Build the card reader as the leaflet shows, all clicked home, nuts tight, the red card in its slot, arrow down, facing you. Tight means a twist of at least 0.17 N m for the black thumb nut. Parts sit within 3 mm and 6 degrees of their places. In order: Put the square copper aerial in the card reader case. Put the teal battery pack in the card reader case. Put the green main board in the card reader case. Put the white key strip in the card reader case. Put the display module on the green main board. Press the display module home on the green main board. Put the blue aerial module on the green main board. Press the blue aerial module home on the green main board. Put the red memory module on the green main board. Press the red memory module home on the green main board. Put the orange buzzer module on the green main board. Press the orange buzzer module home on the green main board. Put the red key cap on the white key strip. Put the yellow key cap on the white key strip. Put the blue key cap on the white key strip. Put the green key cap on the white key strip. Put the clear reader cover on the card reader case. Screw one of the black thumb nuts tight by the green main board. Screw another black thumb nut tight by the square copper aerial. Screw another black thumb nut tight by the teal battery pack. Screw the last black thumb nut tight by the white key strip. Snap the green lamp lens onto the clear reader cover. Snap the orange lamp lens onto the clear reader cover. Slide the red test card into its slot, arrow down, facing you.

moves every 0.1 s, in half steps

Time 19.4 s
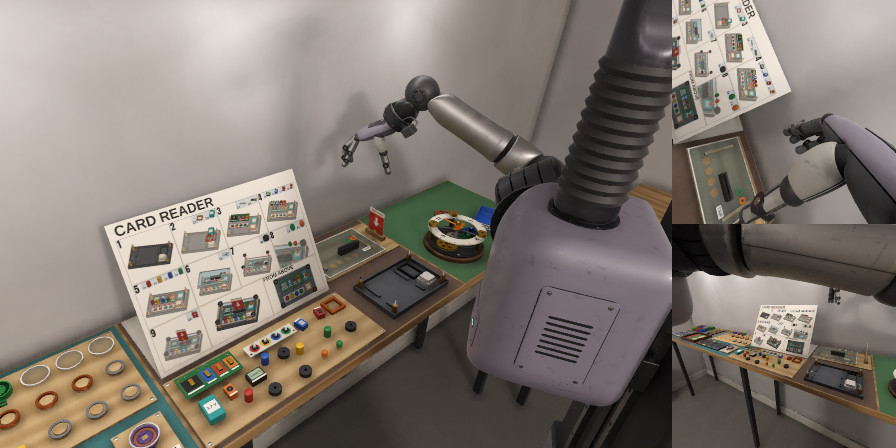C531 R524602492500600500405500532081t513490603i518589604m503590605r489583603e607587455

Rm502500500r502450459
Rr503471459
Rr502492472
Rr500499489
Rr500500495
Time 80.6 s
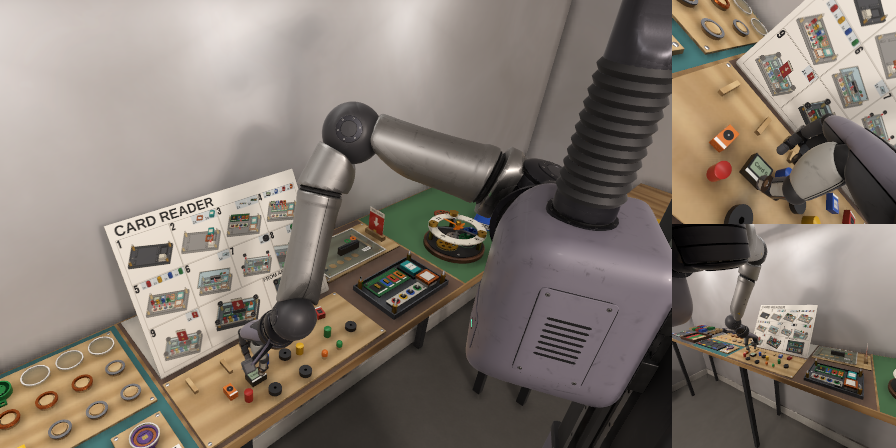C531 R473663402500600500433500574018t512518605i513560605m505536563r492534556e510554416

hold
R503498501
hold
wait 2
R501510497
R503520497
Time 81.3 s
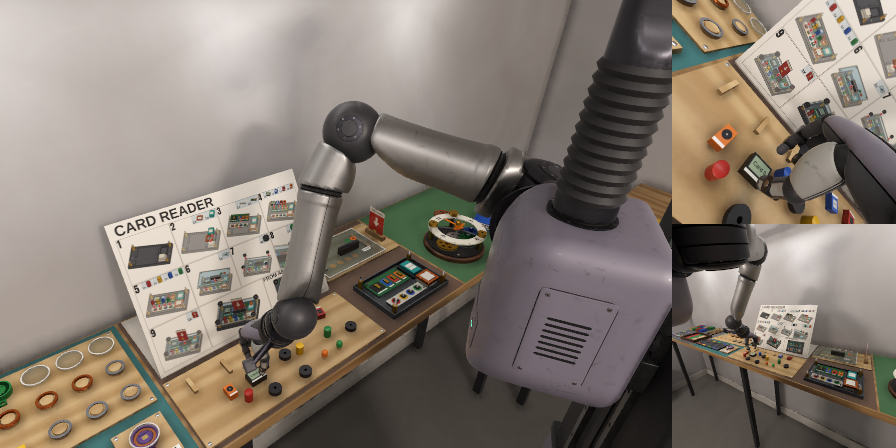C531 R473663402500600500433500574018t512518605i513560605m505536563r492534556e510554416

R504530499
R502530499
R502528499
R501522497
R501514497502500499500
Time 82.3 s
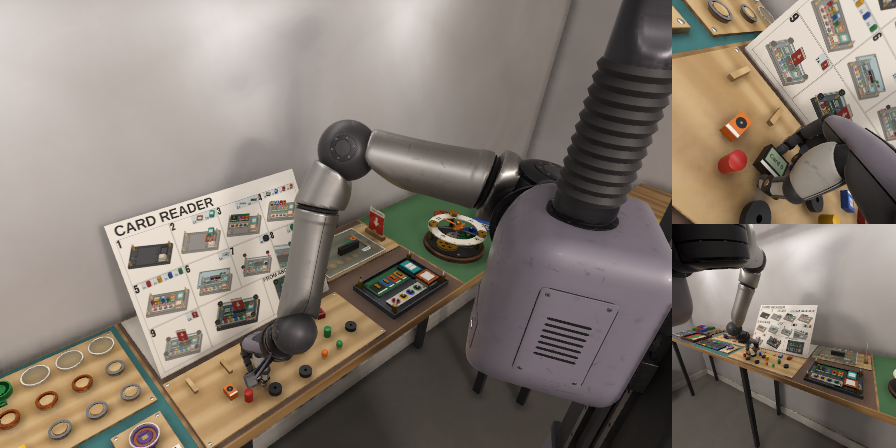C531 R473670402500600501433500574016t513520605i513560606m505536563r492534556e509561415

Rt500506500i500496500
Rt500505500i500493500
R500498500t500503499i500494499
Rt501509497i501489497m500500498r500500498
Rt501515495i502484495m500500497
Rt501517495i502485495r500500497
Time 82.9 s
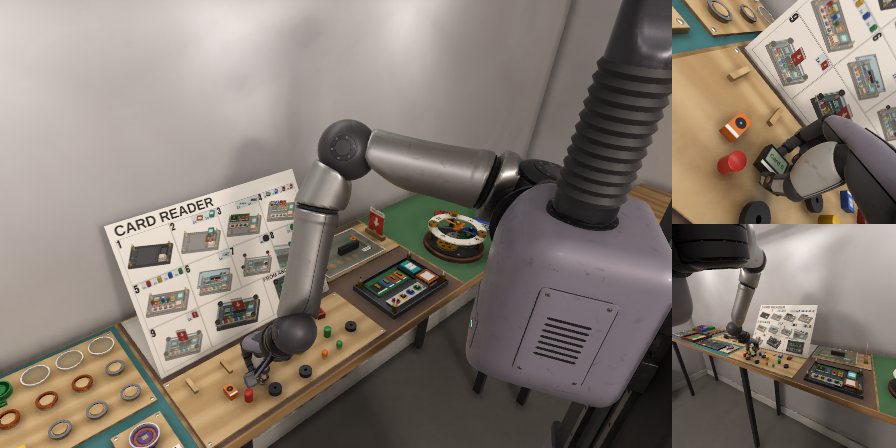C531 R473670402500600501433500574012t513522605i513556606m505536562r492534555e509561415

R501496497t502517495i503484495m500500497
R501482497m500500497r500500498
R503462501r500500498
R512442511m500500497r500500498
R525430525
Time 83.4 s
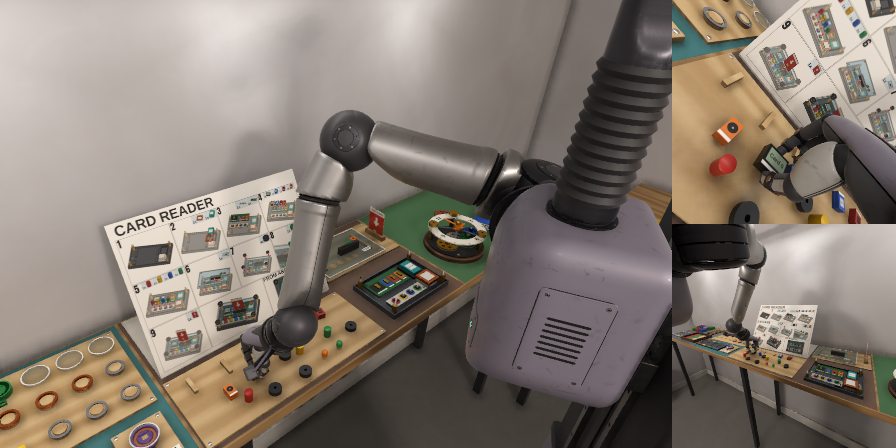C531 R473666402500600501433500574011t513523604i514556606m505537557r492534551e510556416

R550442553m500500497r500500498
R570462578e543452570
R584482594
R589492601m500501498r500501498
R591498600
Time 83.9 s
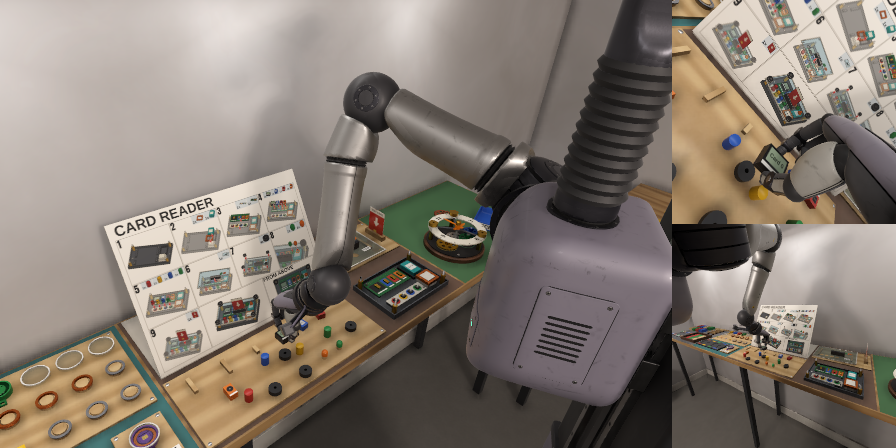C531 R488657419500600501433499574011t513523604i514556606m505537554r492534549e519546430

R593500600
R593500600
R593500600r500501499e583490578
R591498600
R591498600
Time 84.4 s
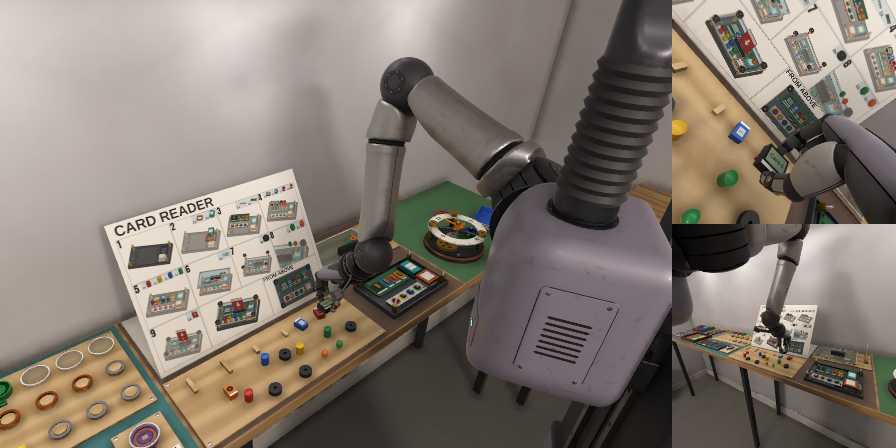C531 R505657439500600500433500574011t513523604i514556606m505538553r492535547e535543447

R592498598
R592500598
R590500598
R588504597
R579518583499498498500
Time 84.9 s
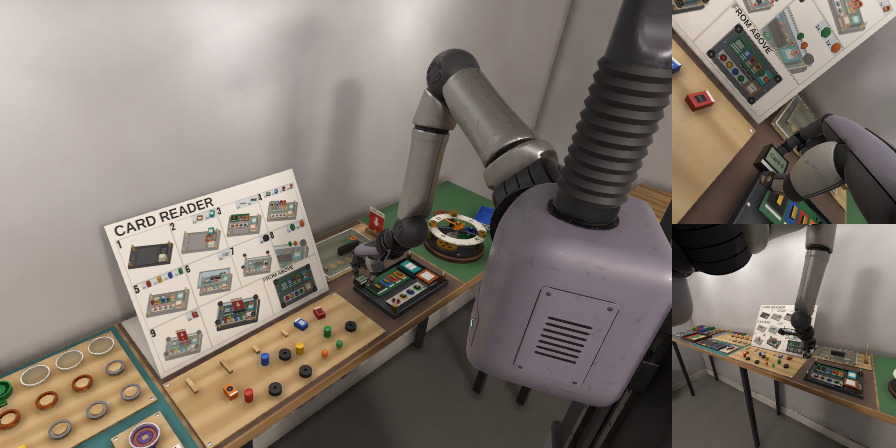C531 R527657464500600500433500574011t513523604i514556606m505538553r492536547e555541457

R565534567
R542544543
R522546522e529548522
R507532508
hold
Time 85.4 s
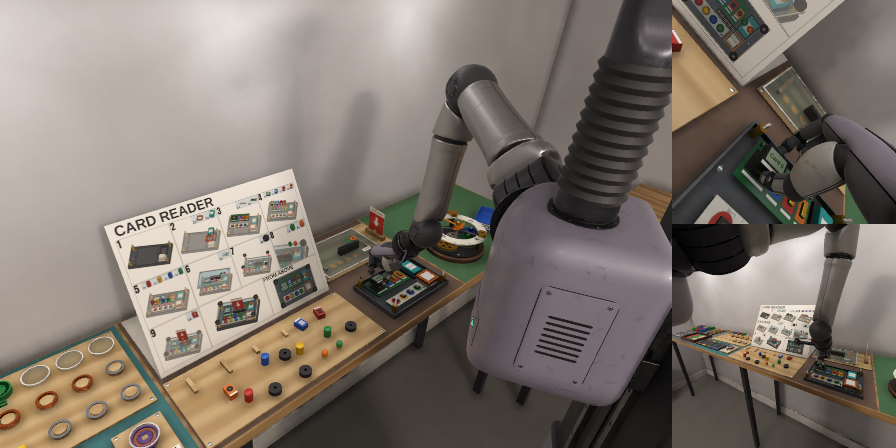C531 R536665473501600500432501573011t513523604i514556606m505538553r492536547e565549462

hold
hold
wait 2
R499498496
R496498495
hold
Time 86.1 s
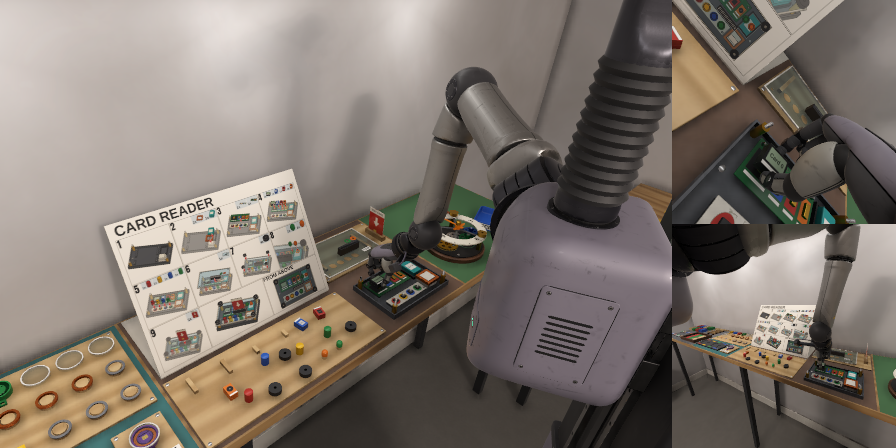C531 R536666473501600500432500574011t513523604i514556606m505538553r492536547e565549462

hold
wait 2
R502500499500504500500
R502502499500508500500
R502506499
R499508498
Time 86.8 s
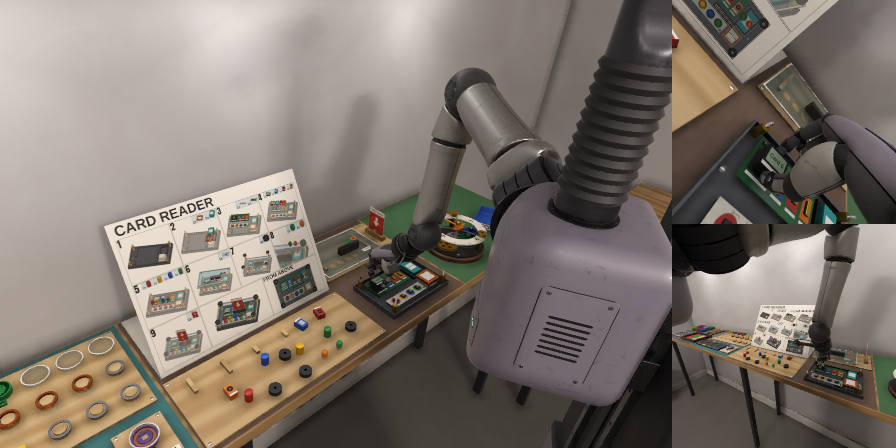C531 R536667473501600500435501576011t513523604i514556606m505538553r492536547e564550462

R499510498
R499510498t503517495r500501500
hold
hold
hold
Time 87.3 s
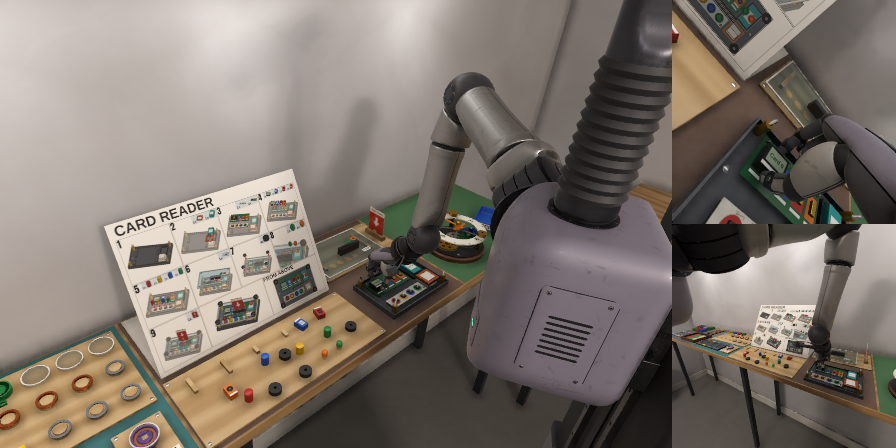C531 R536668473500600500435500576011t513523604i514556606m505538553r492537547e564552462

Rt502513497i501488497
Rt500504499i500496499
Rt500499500i500501500
Rt500498500i500502500
Rt500497500i501503500
Rt500496500i500504500
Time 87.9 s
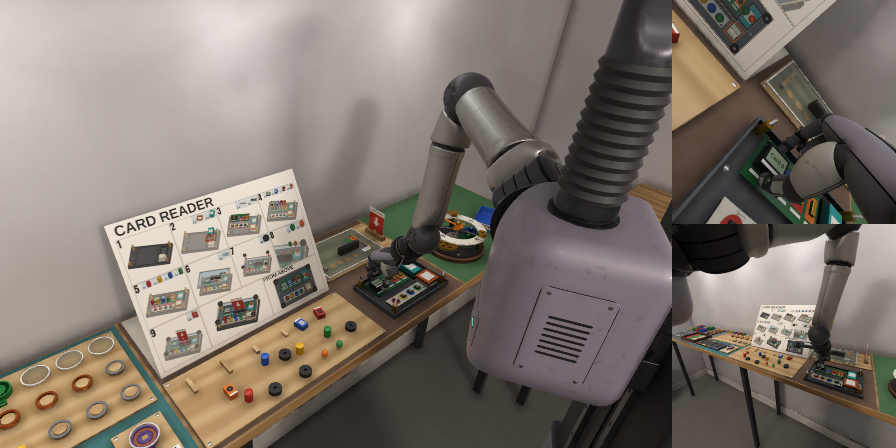C531 R536669473501600500435501576015t513520604i513558606m505538553r492537547e564552462

Rt500495500i500505500m500499504r500498504
Rt500497500i499503500m500500505r500497505
Rm500500505r500498506
Rm500500505r500499505
R500496500m500500505
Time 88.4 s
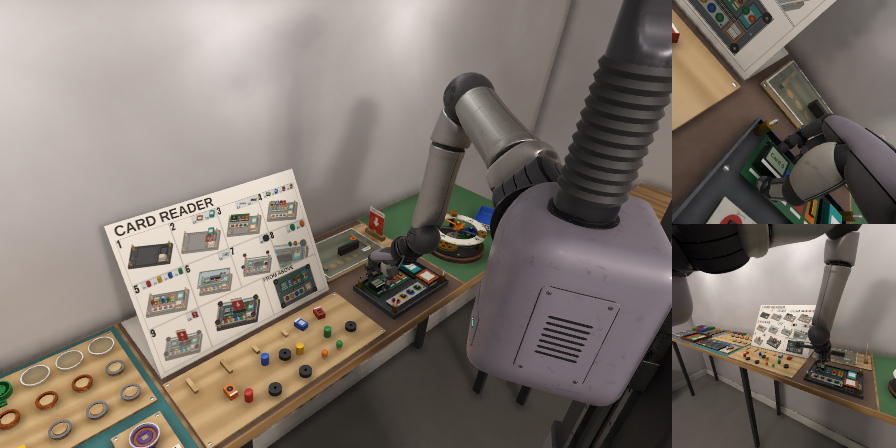C531 R536669473501600500435501576021t513516604i513563606m505537559r492534554e564552462

R500484500r500500502
R498470501m500500502r500500501
R483472518r500500501
R472484535
R472496535
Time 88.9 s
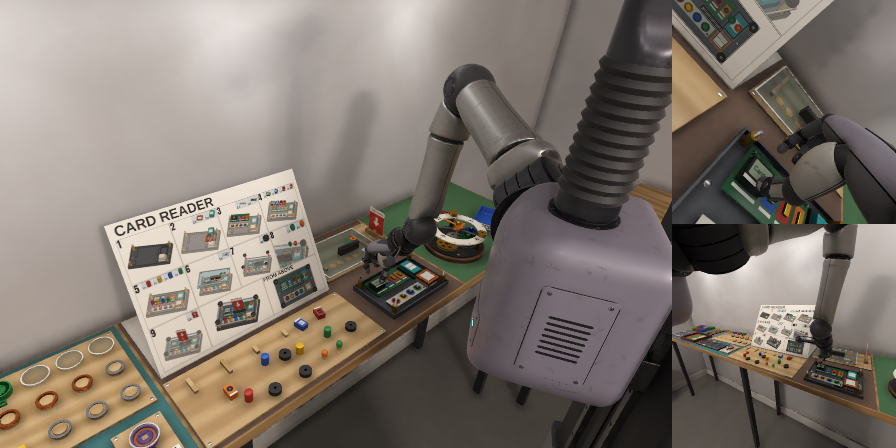C531 R533665477501600500435500576021t513516604i513563606m505537562r492534555e563548461

R484504520
R496508506
R499514498
R499516498
R501520497
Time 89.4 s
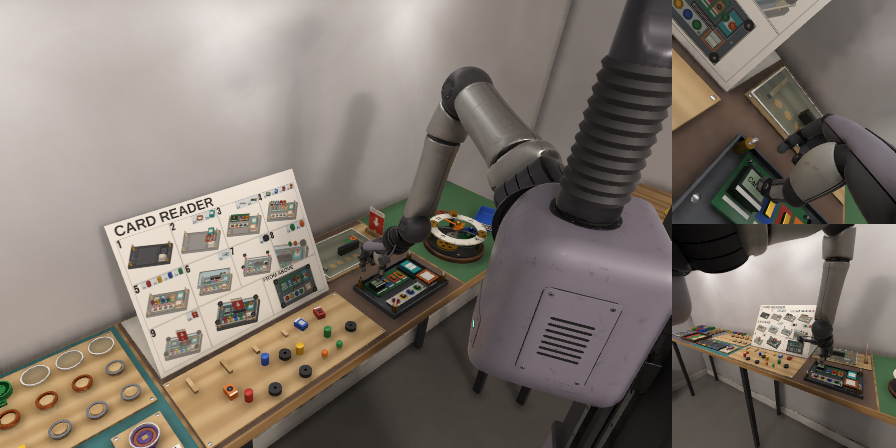C531 R532666478501600500435500576021t512516604i513563606m505537562r492534555e562549461

R502524499
R502526499
R502526499
hold
Rt502499502
Rt503499502
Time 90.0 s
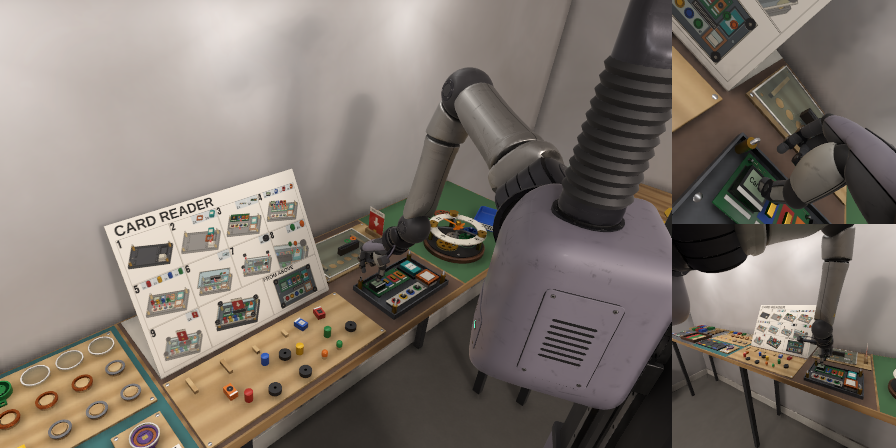C531 R531666478501600499435501576021t511516604i513563606m505537562r492534555e562550461

hold
R502520499t503501501i500498499
R501496496t502503500i500494499
R492470490t502509499i501489498m500500498r500500498
R471450470503496503500t502513497i502485496m500500497
R447440444503492503500t500498501i499504501m500500501r500500501
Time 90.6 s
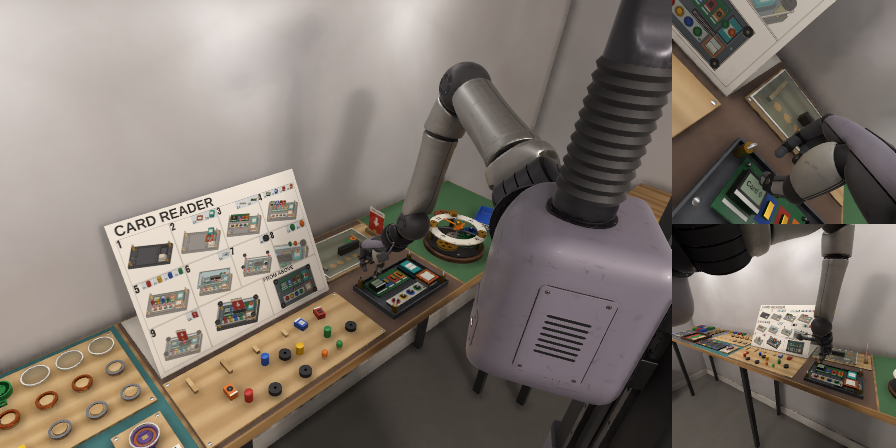C531 R530663477501600499434501575008t513524603i514552604m506537560r492534554e560546460

R430456422503488501500t500494501i499509502m500500502r500500501
R416478412502488499500
R411494410500486500500e421498467
R407498407500486500500e420504464
R409498406500486500500
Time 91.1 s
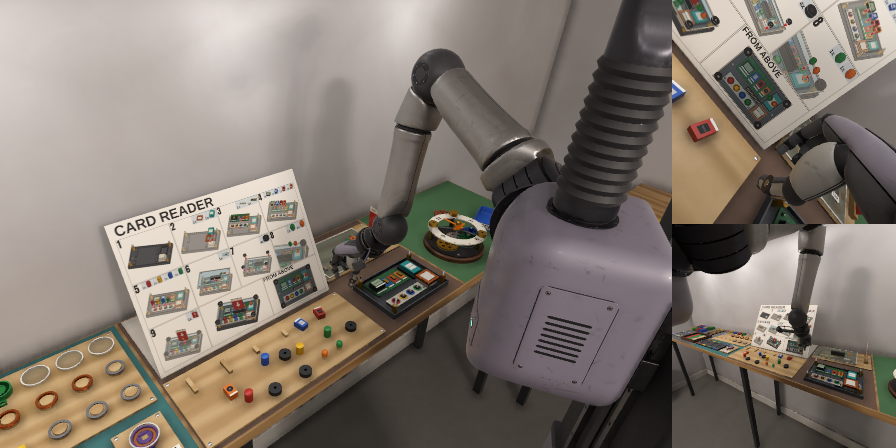C531 R514657461500600500428500570018t513518604i513561606m506537562r492534555e545541452

R411498405501486502500
R412504409501486502500
R419510416499488503500
R438524434498490501500
R457534453
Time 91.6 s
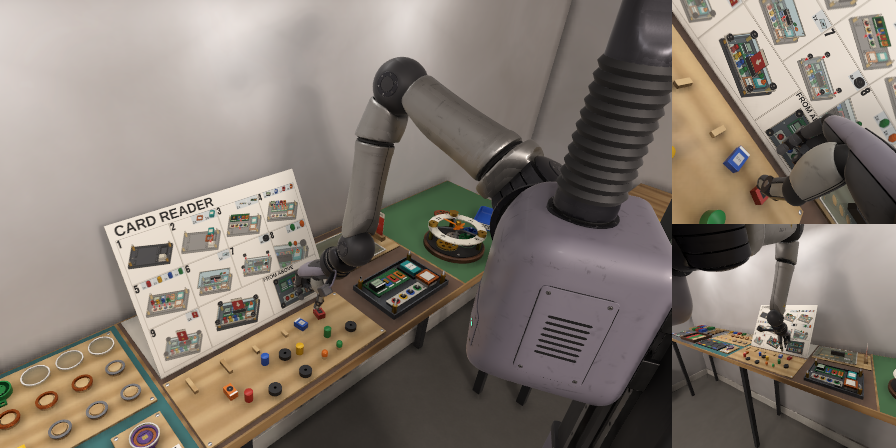C531 R494659441500600500422500562018t513518604i513561606m506537562r492534555e528544441

R479528475
hold
R499502496
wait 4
R502500499
hold
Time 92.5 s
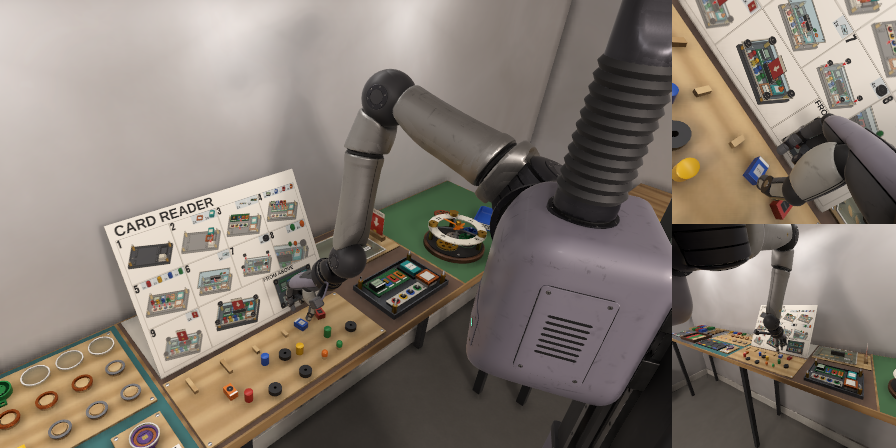C531 R492663438500600500421500561018t513518604i513561606m506537562r492534555e525547439

hold
hold
R501508497
R501520497502502499500
R502530499
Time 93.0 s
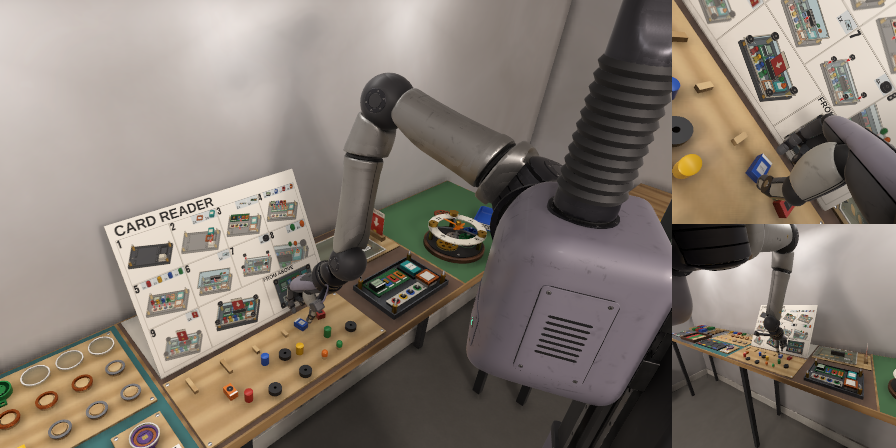C531 R492665438500600500421500562018t513518604i513561606m506537562r492534555e525549440

R500530500
R501526497
R501522497
hold
hold
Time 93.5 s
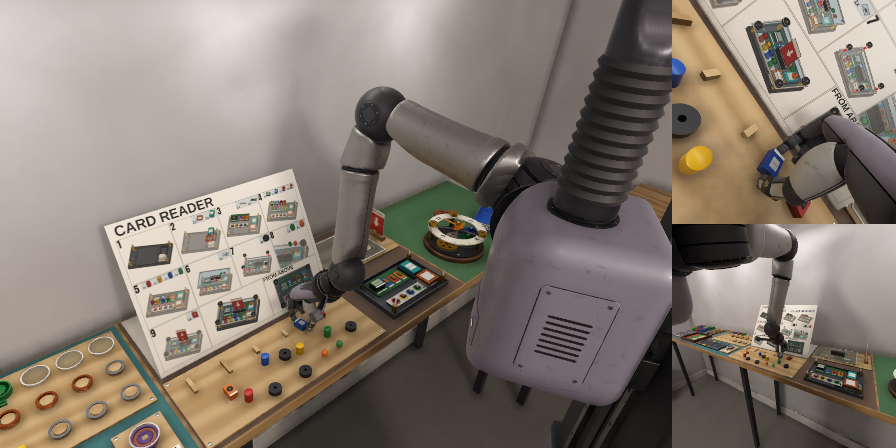C531 R492670438500600500421500562018t513518604i513561606m506537562r492534555e523554440

R499500498
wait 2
Rt500505500i500494500
hold
Ri500494500
Rt500499500i500498499
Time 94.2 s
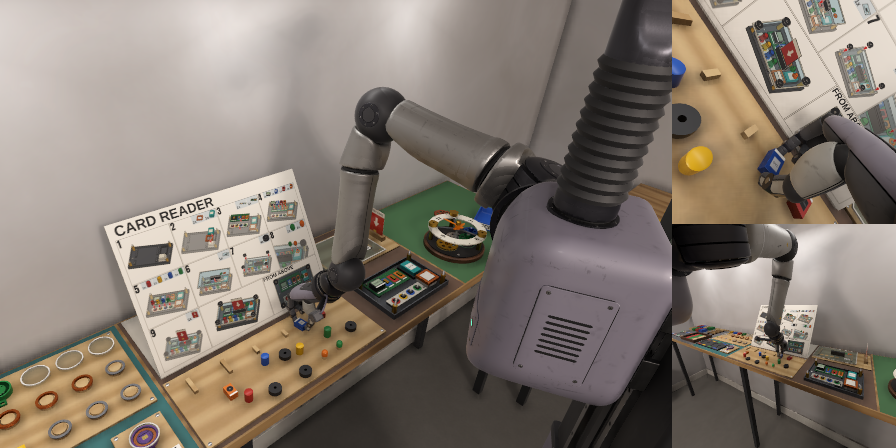C531 R492670438500600500421500562014t513521604i513557606m506537562r492534555e523555440

Rt500505499i501492498m500500499
Rt501512497i502487496m500500497r500500498
Rt501517495i502485495
Ri502486496m500500497r500500497
R499490498m500500497
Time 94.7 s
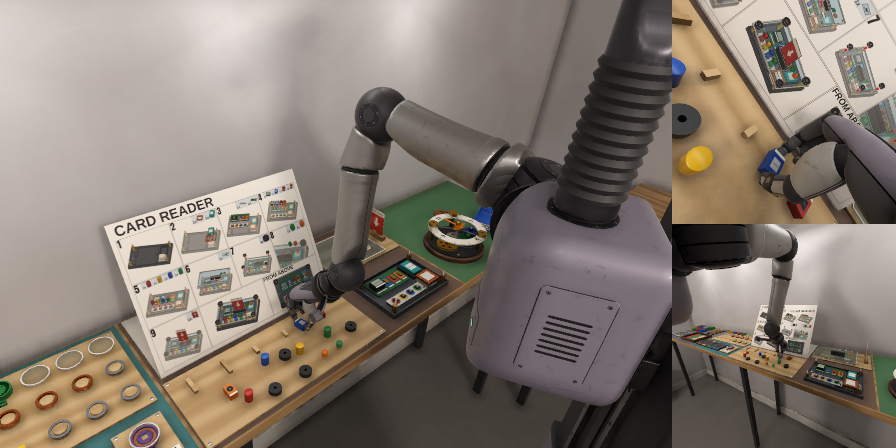C531 R492670438500600500421500562012t513522604i513555605m506537559r492534553e523555440

R499474498r500500498
R505454503500506500500t501515496i502485495m500500497r500500498
R516436509500518500500i502484495r500500498
R527436518500538500500
R535450524500558500500m500500498r500500498
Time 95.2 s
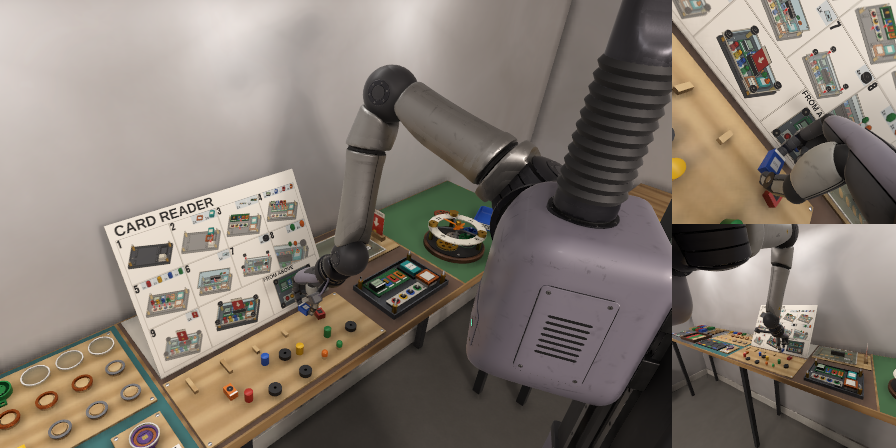C531 R495660441500600500431500572012t513522604i512555605m506537555r492534550e525546439

R539470527500572500500
R540486531500580500500e503492497
R540494531500582500500m500501498r500501499e503500501
R542498530502584499500e505504509
R542498530501582497500e506506511
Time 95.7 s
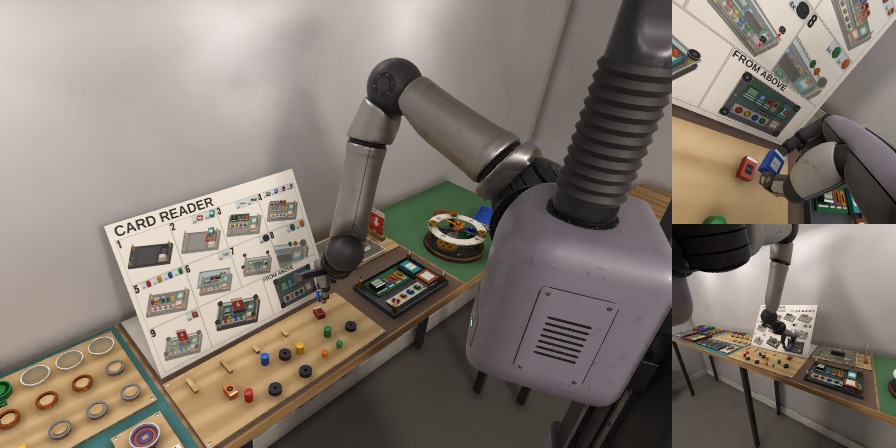C531 R503657448500600500484500599012t513522604i512555605m506538553r492535548e527543439

R542498530499582498500e509508514
R542498530500582500500t502515496r500501499e513510519
R542498530500584500500
R542500532502584499500
R542500530499582498500
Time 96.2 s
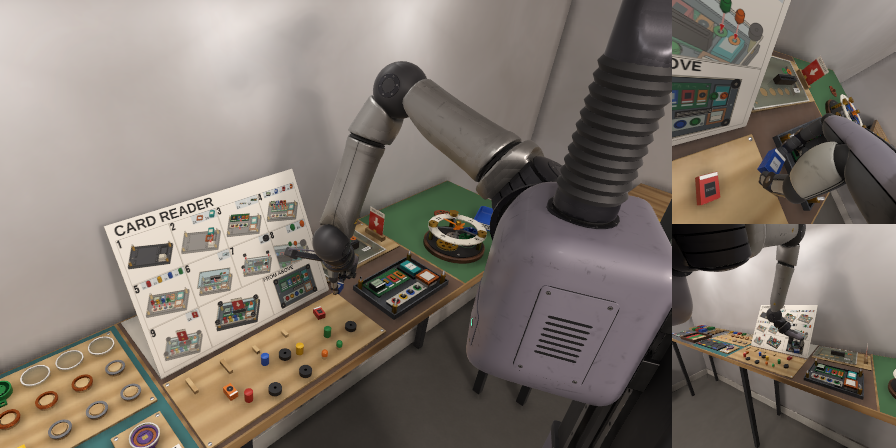C531 R512657455500600500545500590012t513522604i512555605m506538552r492536547e530545443

R542500530499582498500
R542498530500582500500
R542498530500582500500
R542498530500582500500
R542498530500582500500
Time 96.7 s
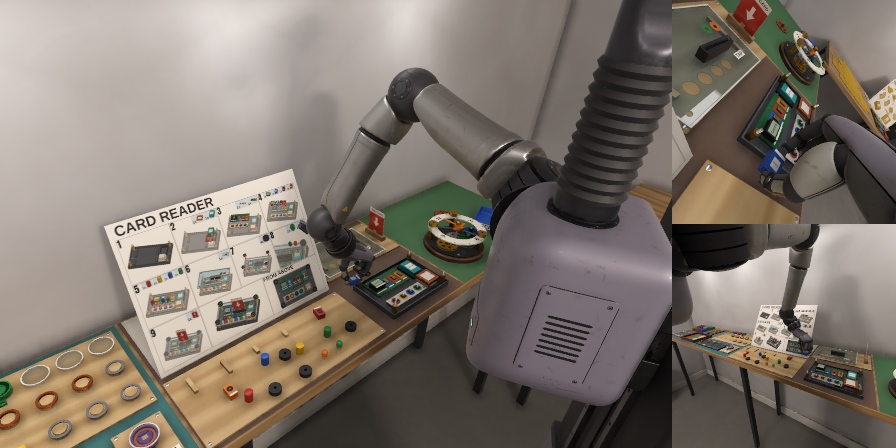C531 R520657461500600500585500552012t513522604i512555605m506538552r492536547e537549451

R542498530501582497500
R542498530501582497500
R542498530500582500500
R542498530500582500500
R542498532500582500500
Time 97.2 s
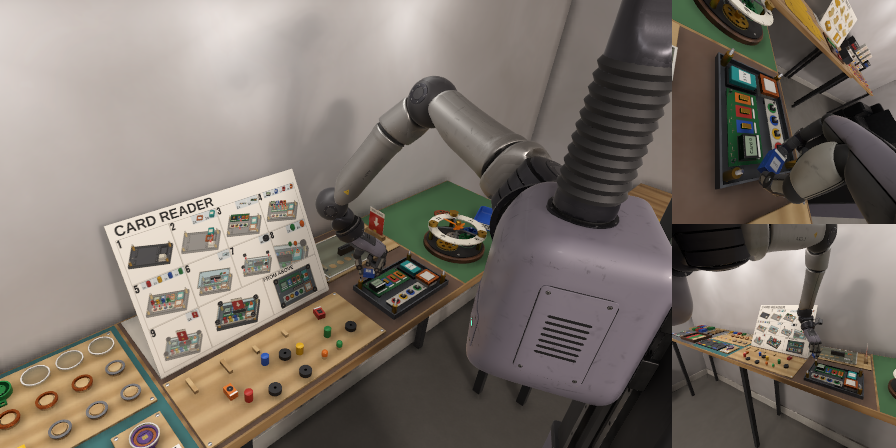C531 R530657469500600500599500486012t513522604i512555605m506538552r492536547e547553458

R542500532500582500500
R540502531502582499500
R542512530502578499500
R542526532500574500500
R537540528500556500500
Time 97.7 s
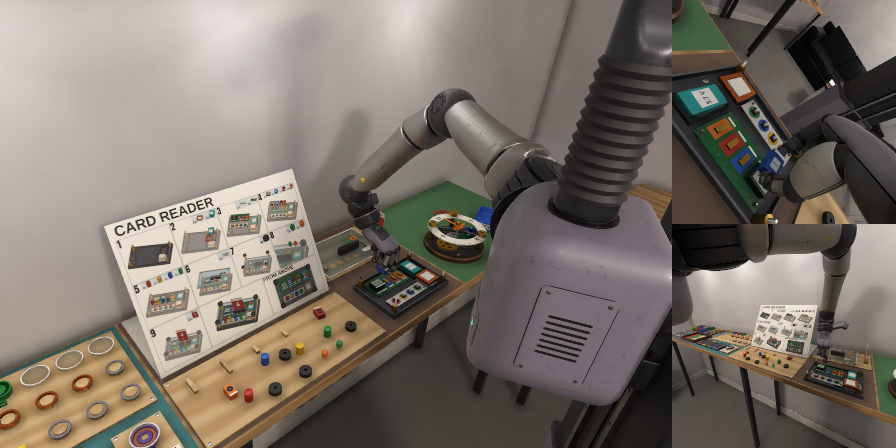C531 R538659475500600500578500437012t513522604i512555605m506538552r492536547e558559462

R525546517500534500500
R511538507
R504522501
hold
Rt500515496
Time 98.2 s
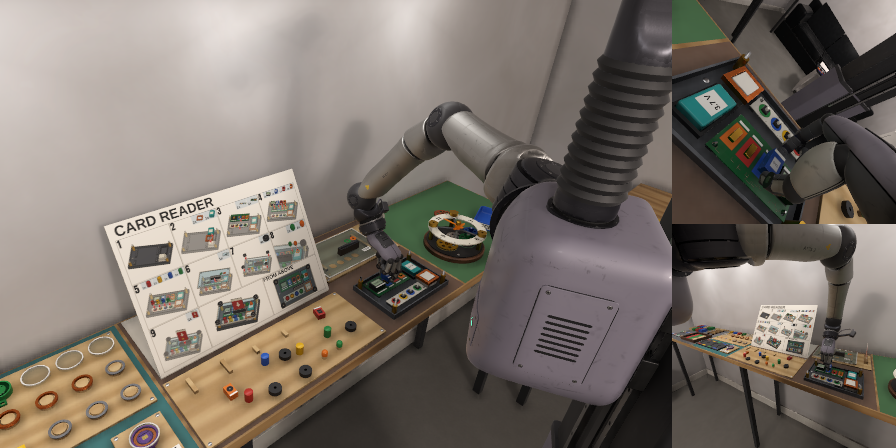C531 R542666478500600500567500426012t513522604i512555605m506538552r492536547e559566463

hold
hold
R499500496
hold
R499504496
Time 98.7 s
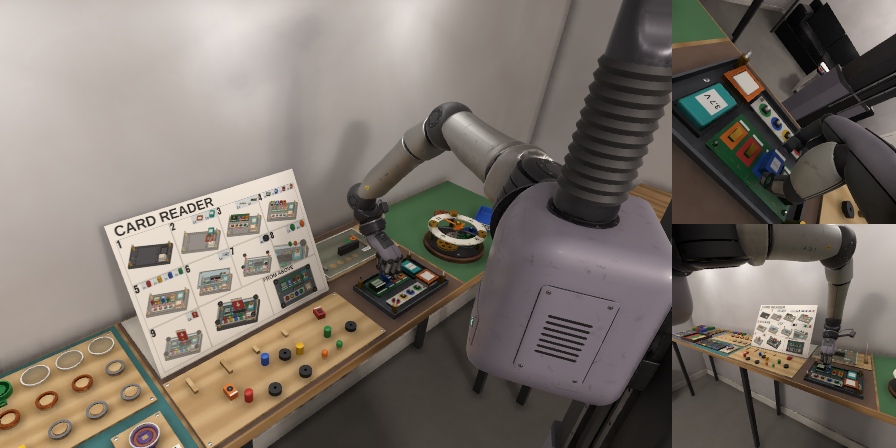C531 R542667478500600500567500426012t512522604i512555605m506538552r492536547e559566463

R499506496
R499510498
R499508498
R501506497
hold
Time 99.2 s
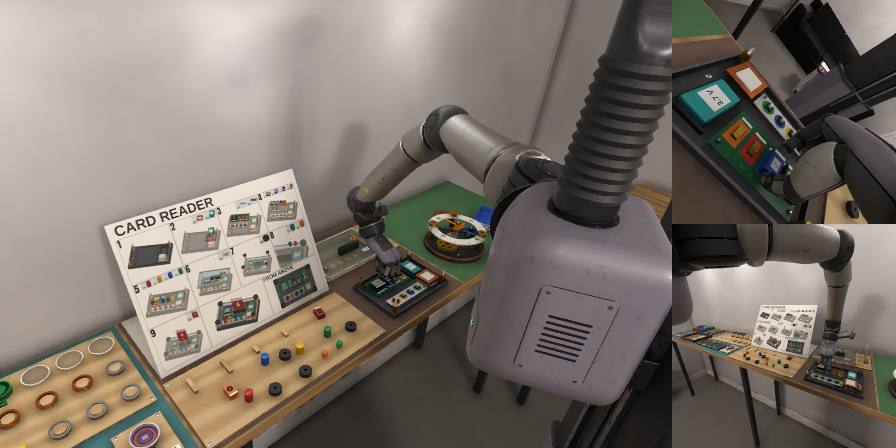C531 R541668478500600500567500426012t512522604i512555605m506538552r492536547e558567463

hold
hold
Rt501508498i501492498
Rt500501500i500500501
Rt500498500i500502500
Rt500497500i500502500
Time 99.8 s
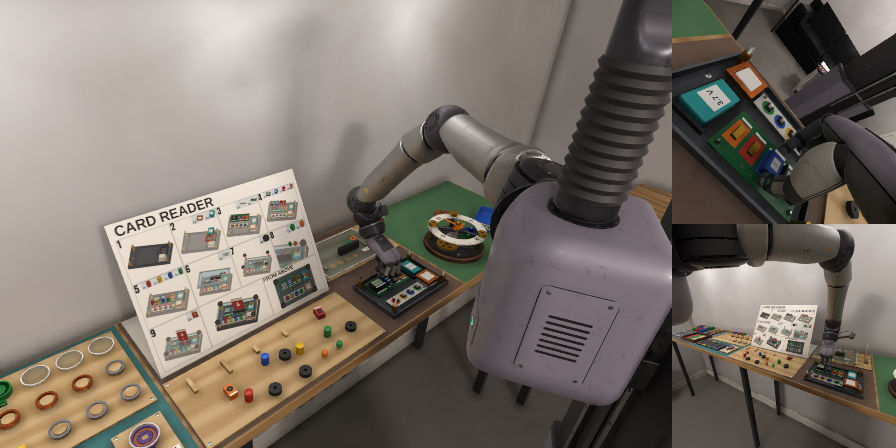C531 R542668478500600500567500426015t512520604i512557606m506538552r492536547e558567463

Rt500496500i500503499
Rt500495500i500506500m500499502r500499502
Rt500498500i500505500m500499505r500499504
Rm500500506r500499504
Rm500500505r500499505
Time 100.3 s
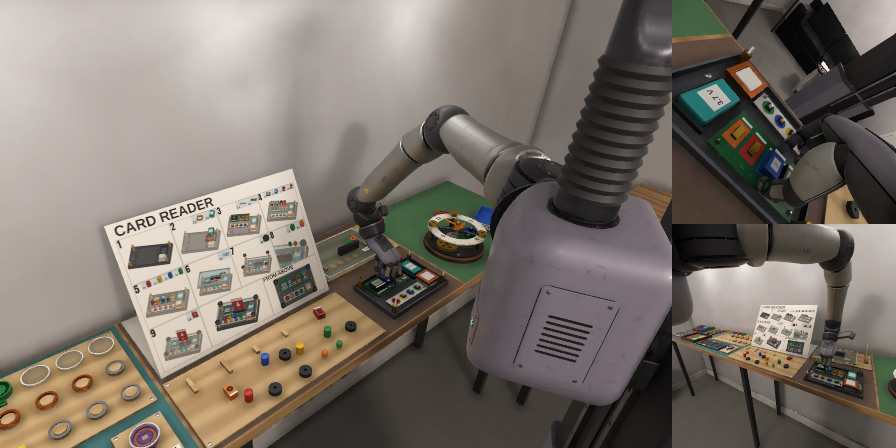C531 R542669478500600500567500426021t512516604i512563605m506537558r492534551e558567463

Rm499500505r500499504
R499490498r500500504
R499474498r500500502
R508470487m500500501
R525478468m500500501
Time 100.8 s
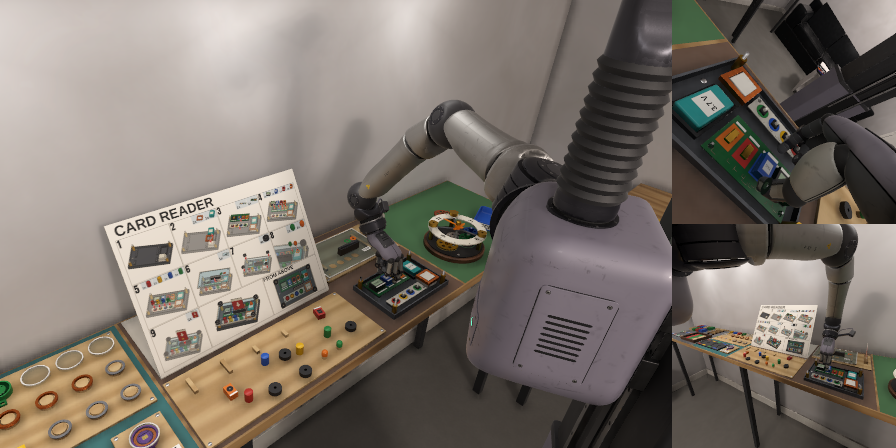C531 R542665477500600500567500426021t512516604i512563606m505537562r492534555e559565463

R531490460
R524498471
R510504486
R501512496
R499516498
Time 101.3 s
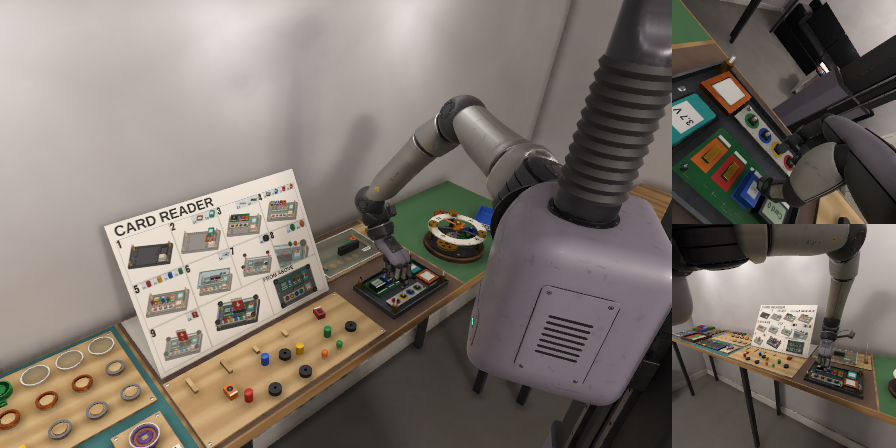C531 R546665472500600500567500426021t512517604i512563606m505537562r492534555e564562464

R499516498
R501520497t500498501
R502524499
R502524499
hold
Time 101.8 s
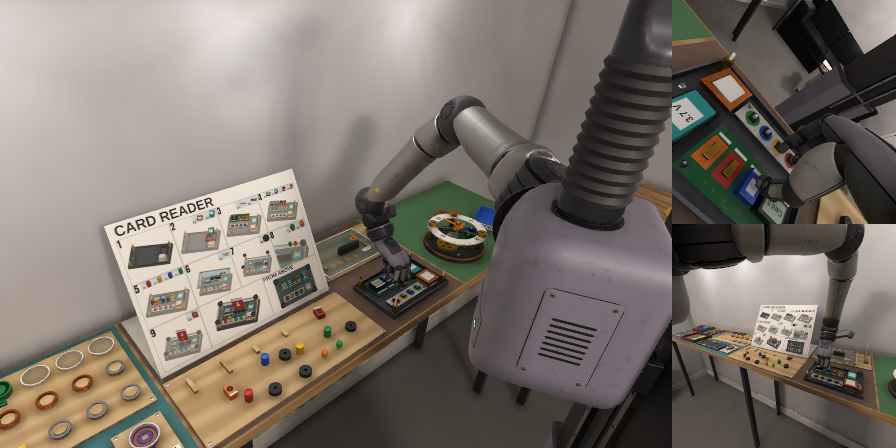C531 R545666472499600502567502426020t515517604i512563606m505537562r492534555e563563464

Rt497498502
hold
Rt496497502
hold
R503510501t498500500i501496499
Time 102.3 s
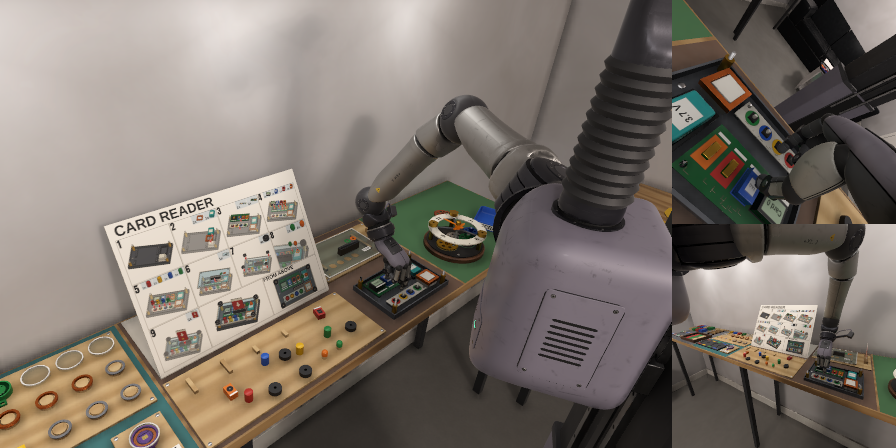C531 R545666472498600503567503426020t514517605i512563605m505537562r492534555e564563464

R500486500t498506499i501491499m500500499r500500499e499488498
R484462491494502496500t499512497i501486497m500500497r500500497e499476498
R458442474495506497500t500515496i501485496e492464494
R432442455497510499500t500496501i499506501m500500502r500500501
R414464445499512498500m500500502
